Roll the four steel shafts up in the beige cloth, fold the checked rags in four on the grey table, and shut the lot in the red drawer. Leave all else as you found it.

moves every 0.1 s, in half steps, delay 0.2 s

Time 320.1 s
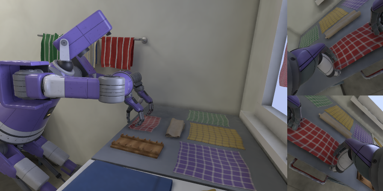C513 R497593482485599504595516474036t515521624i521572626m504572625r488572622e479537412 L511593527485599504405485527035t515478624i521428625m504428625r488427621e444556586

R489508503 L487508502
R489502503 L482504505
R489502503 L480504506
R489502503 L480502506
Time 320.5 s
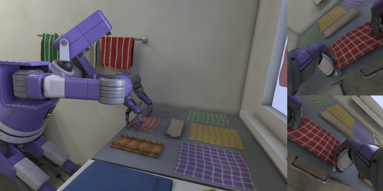C513 R496594483485599504595515473036t515521624i521572626m504572625r488572622e479538412 L509594527486599504405485527035t515478624i521428625m504428625r488427621e442555587

R489502503 L480502506
R489500503 L483504506
R492500503 L487502504
R494502503 L492502503
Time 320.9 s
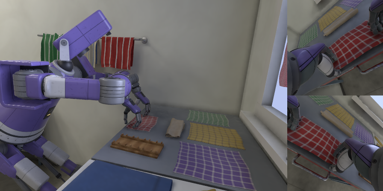C513 R493594483485599504595515473036t515521624i521572626m504572625r488572622e479538413 L505594528486599504405485527035t515478624i521428625m504428625r488427621e439551589

hold
Lm499500500
hold
Ri500500499
R500500500t500498500i500503499m500502500r500502500 Lt500503500i500497500m500497500r500498500
R501494499 L500500500500502500500i500495500m500495500r500497500
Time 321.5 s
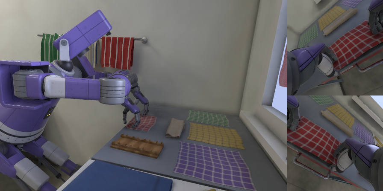C513 R493594484485599504595515473035t515521624i521572625m504572625r488572622e479538413 L504594529485599504405485527035t515478624i521428625m503428625r488427621e438550589

R501486499i499503500 L500494500500504500500t500503500i500495500
R501474496i500501501 L501486499499510499500i500495500m500496501
R503464491500498497500 L504476499499514496500i500499500m501499500
R507458476499498496500 L504474496499518496500i500501500m501501500
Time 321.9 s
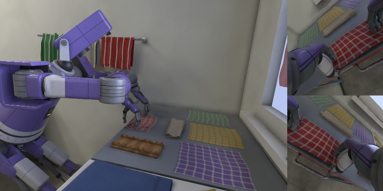C513 R493592483485599504595515474040t515520624i521575625m504574625r488574622e479536413 L504593529486599504406485530043t515481624i521423625m503424625r488425621e438549589

R512456459500498494500i500499500 L504474493499522496500i500502500
R515462442500498494500 L504480487497528497500m500501500
R516466429498496493500 L505482483496534496500
R516470426497496494500 L504488482496536496500
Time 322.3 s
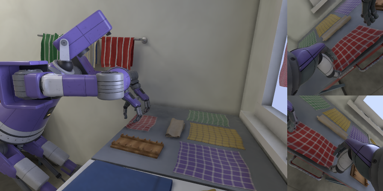C513 R495583476489599503596512475040t515519624i521574625m504574625r488574622e477531405 L505588527490599505411489545042t515482624i521424625m504424625r488424621e438548590

R517470425497498494500 L504490482496538496500
R517474425497498494500 L504492479497538497500
R520480422498498493500 L504494479497538497500e517512491
R520486422497498494500 L504496479496536499500
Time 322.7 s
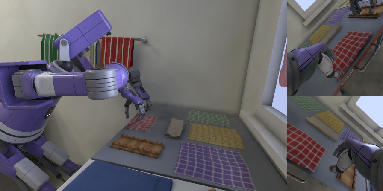C513 R498577460493600502597507477040t515519624i521574625m504574625r488574622e472528389 L506586523494600505426492567042t515482624i521425625m504424625r488424621e440551588

R521490423499498496500 L502496480494536497500
R523492422499498496500 L502496480494538497500
R523492422500498497500 L502494480497538497500
R521494426500498497500 L502496480497536497500
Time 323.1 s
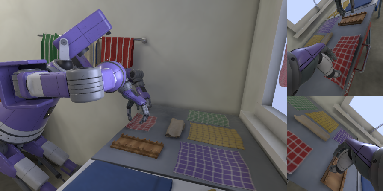C513 R503575444497600501598503479040t515519624i521574625m504574625r488574622e464528375 L507585519497600502446496584042t515482624i521425625m504424625r488424621e444554586

R521494432500498497500 L502498480497536497500
R517496445499498496500 L501502482497534497500
R515496453 L501502482499534499500
R509498467499498499500 L500504483499530499500
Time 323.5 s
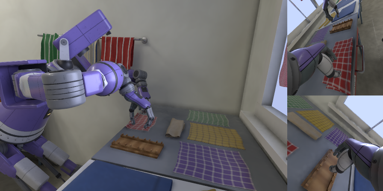C513 R507574430499600500598501480040t515519624i521574625m504574625r488574622e455529364 L507584515499600501470499595042t515482624i521425625m504424625r488424621e449558582

R505498480 L500504483500528500500
R501500490 L498506484500528500500
R501500496 L500506486500528500500
L500508486500526500500
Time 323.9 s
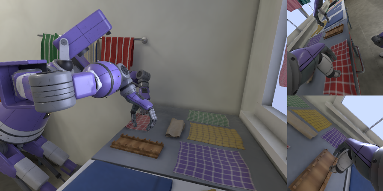C513 R508573425500600500598500481040t515519624i521574625m504574625r488574622e451529361 L507585511500600500491500600042t515482624i521425625m504424625r488424621e454561578

L500510486500524500500
L498510487500522500500
L497510489500520500500
L497510489500520500500
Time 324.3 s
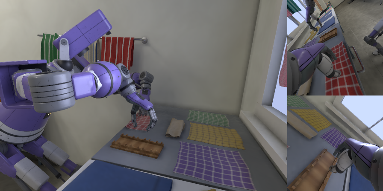C513 R508573425500600500598500481040t515519624i521574625m504574625r488574622e451530361 L507587509500600500508500600042t515482624i521425625m504424625r488424621e458564574

L498512490500518500500
L500516492500516500500
L498520493500512500500
L499522496500508500500
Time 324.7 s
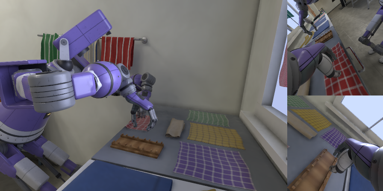C513 R508573425500600500598500481040t515519624i521574625m504574625r488574622e451530361 L507589506500600500521500598042t515482624i521425625m504424625r488424621e461566571

L500520497500504500500
L500518500
L500516500
L500512500
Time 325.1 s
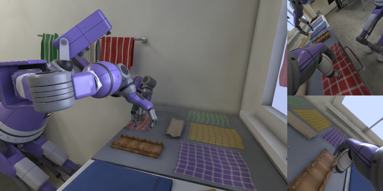C513 R508573425500600500598500481040t515519624i521574625m504574625r488574622e451530361 L507594506500600500525500597042t515482624i521425625m504424625r488424621e461567570

L500510500
L500506500
L500506500
hold
hold
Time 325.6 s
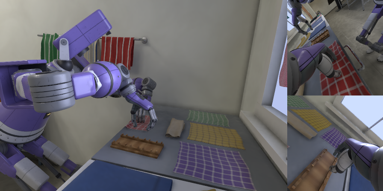C513 R508573425500600500598500481040t515519624i521574625m504574625r488574622e451529361 L507595506501600500525500597042t515482624i521425625m504425625r488424621e460568570

Lt500495500i500504500m500504500r500505500
hold
Li500504500m500504500r500505500
Lt500495500i500504500m500504500r500505500
Li500504500m500504500r500505500
Lt500495500i500504500m500504500r500505500
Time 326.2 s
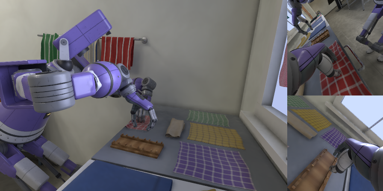C513 R508573425500600500598500481040t515519624i521574625m504574625r488574622e451530361 L507595506501600500525500597034t515478624i521429625m504429625r488431621e460568570

Lt500495500i500504500m500504500r500505500
Lt500495500i500504500m500504500r500504500
Lt500494500i500504500m500504500r500505500
Lt500494500i500504500m500504500r500505500
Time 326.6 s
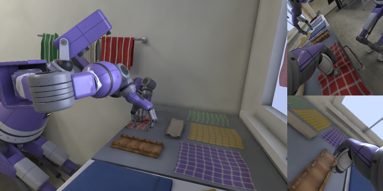C513 R508573425500600500598500481040t515519624i521574625m504574625r488574622e451530361 L507595506501600500525500597025t515474625i521434625m504434625r488437621e460568570

L500508500t501494499i500504500m500504500r500505500
Lt501494499i500504500m500505500r500505500
Lt501494500i500504500m500505500r500505500
Lt500496500i500504500m500505500r500505500
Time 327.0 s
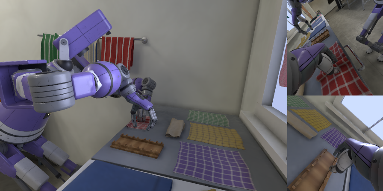C513 R508573425500600500598500481040t515519624i521574625m504574625r488574622e451530361 L507595506501600500525500597014t515468624i521439625m504439625r488443622e460568570

Lt500495500i500504500m500505500r500505500
Lt500499500i500505500m500505500r500505500
Li500505500m500505500r500505500
Li500505500m500505500r500504500
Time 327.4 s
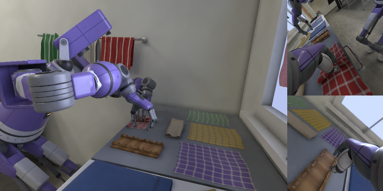C513 R508573425500600500598500481040t515519624i521574625m504574625r488574622e451530361 L507595506501600500525500597007t515465625i521443625m504445625r488449622e460568570

Li500505500m500505500
Li500505500m500505500
Li500506499m500505500
Lt500491498i500504499m500502499
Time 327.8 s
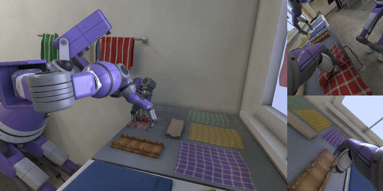C513 R508573425500600500598500481040t515519624i521574625m504574625r488574622e451530361 L507595505501600500525500597003t515467625i521448626m504450626r488453622e460568570

Lt502479493i499509496m500504497
Lt503469488i498515493m500507496
Lt504468486i498517492m501509495
Lm501508496
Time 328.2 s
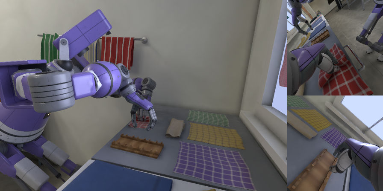C513 R508573425500600500598500481040t515519624i521574625m504574625r488574622e451530361 L507595506501600500525500597000t515465625i522450625m504451625r488453622e460568570

Li495515493
hold
Lm501508496
Lt503469487i497517492
hold
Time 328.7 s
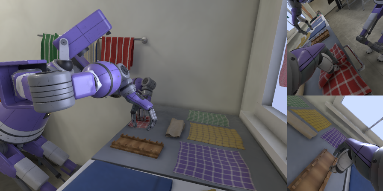C513 R508573425500600500598500481040t515519624i521574625m504574625r488574622e451530361 L507595506501600500525500597000t515464624i522450626m504452625r488453622e460568570

L500506500
L500504500i498518492m501508496
L500498500
L500490500
L500480500t503469486m502509495
L500472500t503468486i496519491
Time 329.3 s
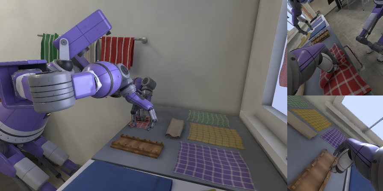C513 R508573425500600500598500481040t515519624i521574625m504574625r488574622e451530361 L507595506500600500525500597000t515463625i523450626m503452625r488453622e461568570

L500466500m502510495
L501460501
L503456500e514478500
L504456501
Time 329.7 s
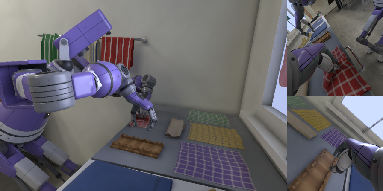C513 R508573425500600500598500481040t515519624i521574625m504574625r488574622e451529361 L507589506500600500525500597000t516463625i522449626m506451626r488453622e462565570

L506458503
L507456504
L509456503
L511456503
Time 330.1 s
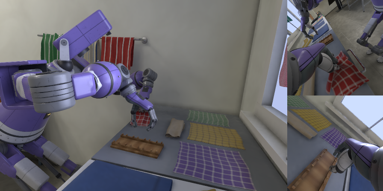C513 R508573425500600500598500481040t515519624i521574625m504574625r488574622e451530361 L508580506500600500525500597000t516463625i522449626m507452626r488453622e465561569

L513458504
L516458507
L519462510
L521466512e517472491
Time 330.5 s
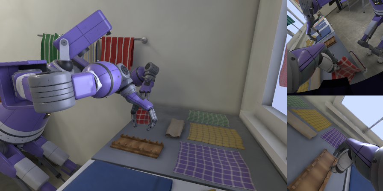C513 R508573425500600500598500481040t515519624i521574625m504574625r488574622e451530361 L510571507500600500525500597000t516463625i522449626m507452626r488453622e469558567

L523470514e511468497
L523476517e508468500
L519482515
L517486514
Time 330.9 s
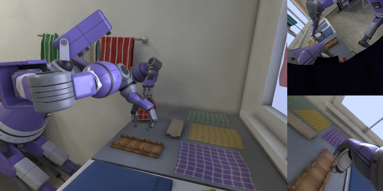C513 R508573425500600500598500481040t515519624i521574625m504574625r488574622e451529361 L514564509500600500525500597000t516463625i522449626m507452626r488453622e471552566

L514490508
L509494506e504488499
L504496504e500488503
L501498501
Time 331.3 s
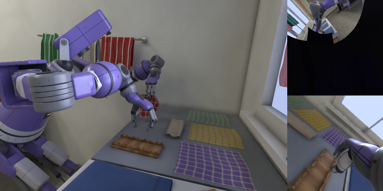C513 R508573425500600500598500481040t515519624i521574625m504574625r488574622e451530361 L518561512500600500525500597000t516463625i522449626m507452626r488453622e473550565

hold
hold
hold
hold
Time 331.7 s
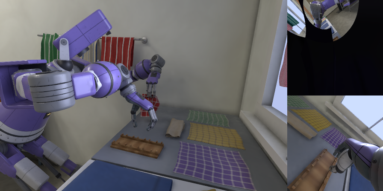C513 R508573425500600500598500481040t515519624i521574625m504574625r488574622e451529361 L518561512500600500525500597000t516463625i522449626m507452626r488453622e473549565

hold
hold
hold
hold
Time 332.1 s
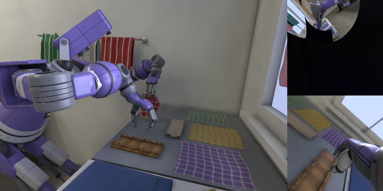C513 R508573425500600500598500481040t515519624i521574625m504574625r488574622e451529361 L518561512500600500525500597000t516463625i522449626m507452626r488453622e473549565

hold
L503500503500498500500
L504500504500494500500
L509502508500488500500
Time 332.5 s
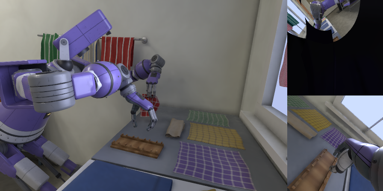C513 R508573425500600500598500481040t515519624i521574625m504574625r488574622e451529361 L518561512500600500525500597000t516463625i522449626m507452626r488453622e472549565

L510504513500484500500
L514506517500476500500
L516506518500472500500
L519506521500468500500
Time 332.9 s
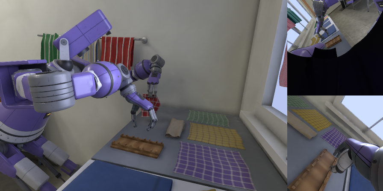C513 R508573425500600500598500481040t515519624i521574625m504574625r488574622e451529361 L520562514500600500516500599000t516463625i522449626m507452626r488453622e471549567

L522506524500466500500
L523508525500464500500
L522508524500464500500
L520512519501464499500
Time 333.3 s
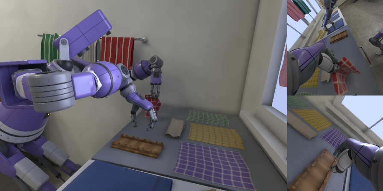C513 R508573425500600500598500481040t515519624i521574625m504574625r488574622e451529361 L524563519500600500493500600000t516463625i522449626m507451626r488453622e467549571

L520518514501466499500
L514526503500472500500
L508532489499482499500
L501536479499490499500
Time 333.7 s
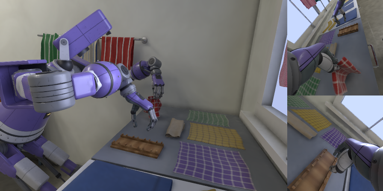C513 R508573425500600500598500481040t515519624i521574625m504574625r488574622e451529361 L528566522500600500469500595000t516463625i522449626m508451626r488453622e464550574

L498534473e496510501
L495530470501500501500e503504497
L494528469
L492526468503500500500
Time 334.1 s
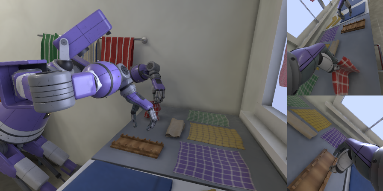C513 R508573425500600500598500481040t515519624i521574625m504574625r488574622e451530361 L528573518500600500463500593000t516463625i522449626m508451626r488453622e463553574

L491526466504500501500
L489524465506500503500
L491522463506500503500
L491520463506500503500
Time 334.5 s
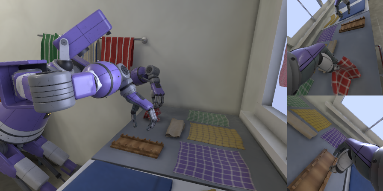C513 R508573425500600500598500481040t515519624i521574625m504574625r488574622e451530361 L527578511499600503463497593000t516463625i522449626m508451626r488453622e465555572

L491520463506500503500
L491520463507500501500
L491520463507500501500
L489518462506500503500
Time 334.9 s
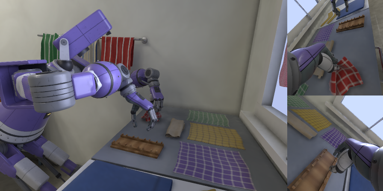C513 R508573425500600500598500481040t515519624i521574625m504574625r488574622e451530361 L525583504497600507463492593000t516463625i522449626m508451626r488453622e468557569

L488518461506500503500
L489516462507500501500
L489516462509500503500
L491516461507500504500
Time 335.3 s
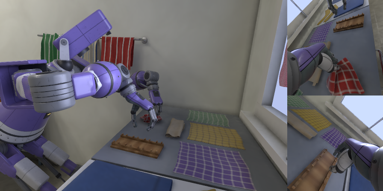C513 R508573425500600500598500481040t515519624i521574625m504574625r488574622e451530361 L522586496496599512463488592000t516463625i522449626m508451626r488453622e471559564

L489516459507500504500
L491514463509500503500
L491512466509500503500
L492510470506500503500
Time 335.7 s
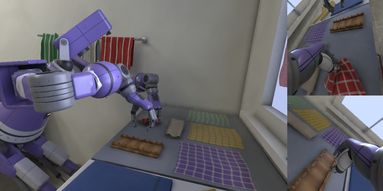C513 R508573425500600500598500481040t515519624i521574625m504574625r488574622e451530361 L520590488493598517463481591000t516463625i522449626m508451626r488453622e475560558

L494508477504500501500
L495506485504500501500
L497504489
hold
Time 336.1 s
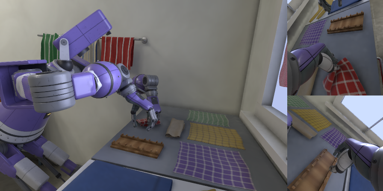C513 R508573425500600500598500481040t515519624i521574625m504574625r488574622e451530361 L519592483492597522464477590000t516463625i522449626m508451626r488453622e478560553

hold
hold
Lt502473488i497515493m497508495r499498500
Lt500490495i498500498m497496498r499489501
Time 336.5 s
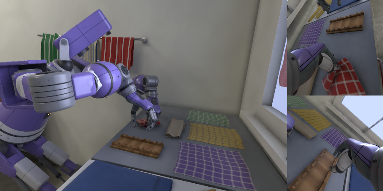C513 R508573425500600500598500481040t515519624i521574625m504574625r488574622e451530361 L518592482491597522464476590000t516463625i522449626m508451626r488453622e478561553

Lt499510499i499483500m499482500r499479502
Lt500518500i499481500m500477501r500480500
Lt500521501i499484500m500483500r501488499
Lt500512501i499489500m499489500r501492498
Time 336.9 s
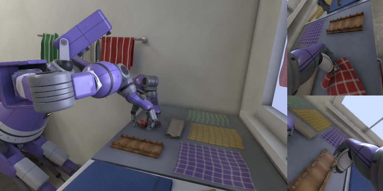C513 R508573425500600500598500481040t515519624i521574625m504574625r488574622e451530361 L518592482491597522464476590019t515470624i522436626m505436626r487435623e478561553

Lt500504500m500496500r501494499
Li500497500r500495500
Lt500499500
hold
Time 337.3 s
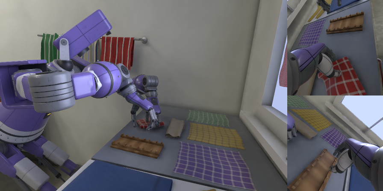C513 R508573425500600500598500481040t515519624i521574625m504574625r488574622e451530361 L518592482491597522464476590040t515481624i521426626m504426626r488426622e478561553

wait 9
L500500497497500500500
L501498493496500499500
L503494491494498497500
L503486491493496496500
L501480493490494496500
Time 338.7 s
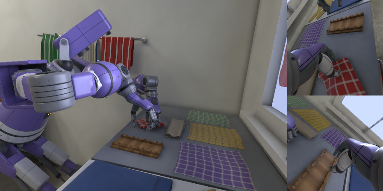C513 R508573425500600500598500481040t515519624i521574625m504574625r488574622e451530361 L519592481492598520464478590040t515481625i521426626m504426626r487425622e478561553

L500476494490494496500
L501472496491492497500e499488510
L503472497493492496500
L501472496493492496500
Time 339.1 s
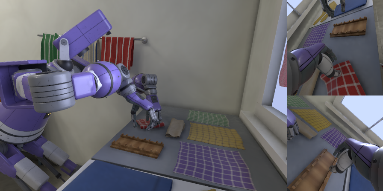C513 R508573425500600500598500481040t515519624i521574625m504574625r488574622e451530361 L519587479494599514459485590040t515481625i521426626m504426626r487425622e477560554

L501474496493492496500
L501478496493494496500
L503484497494496497500
L501488499496496499500
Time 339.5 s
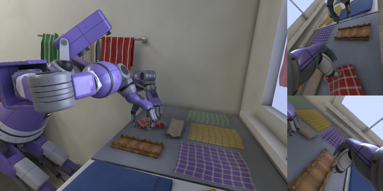C513 R508573425500600500598500481040t515519624i521574625m504574625r488574622e451530361 L519582478496600509454491588040t515481625i521426626m504426626r487425622e477558556

L501494499
hold
hold
L501500504500498500500t500505500i500495500m500495500r500495500
